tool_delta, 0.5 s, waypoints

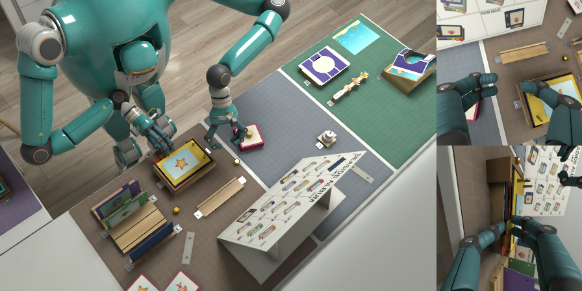R -98 1168 643, 71 35 -61, 29 -94 -20, 6, tips 0 -13 146, 12 10 147, -12 10 147. L 96 1089 620, 17 85 -50, -92 -4 -39, 34, tips 0 26 130, 12 -25 131, -12 -25 131. Base. Camera 2016, 5 87 50, 100 -6 0

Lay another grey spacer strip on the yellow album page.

R499496468495503499507t500498500i500504500m500505500 L526481526502504523499t500500500i500500500m500500500
